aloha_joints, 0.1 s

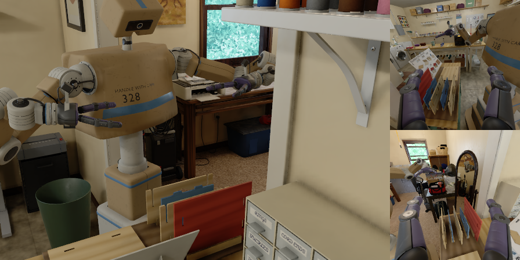R joints 0 55 50 120 -73 37 167, 350 -331 450, 52 85 -10, 84 -53 -8, 126, tips 0 -74 146, 0 74 147. L joints 63 42 -32 88 -79 49 133, 377 132 430, -22 -97 -13, -97 23 -5, 126, tips 0 75 146, 0 -74 147. Torso joints 590. Base. Camera 1183 -935 777, -62 70 -35, 75 66 0
[1.098, 0.733, -0.552, 1.538, -1.383, 0.850, 2.313, 1.00, 0.000, 0.075, 0.146, 0.000, -0.074, 0.147, 0.008, 0.966, 0.875, 2.086, -1.280, 0.651, 2.907, 1.00, 0.000, -0.074, 0.146, 0.000, 0.074, 0.147, 0.590, 0.000, 0.000, 0.000]

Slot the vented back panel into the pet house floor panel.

[1.093, 0.736, -0.545, 1.548, -1.381, 0.850, 2.318, 1.00, 0.000, 0.075, 0.146, 0.000, -0.074, 0.147, 0.006, 0.962, 0.885, 2.094, -1.283, 0.652, 2.913, 1.00, 0.000, -0.074, 0.146, 0.000, 0.074, 0.147, 0.590, 0.014, -0.011, 0.021]
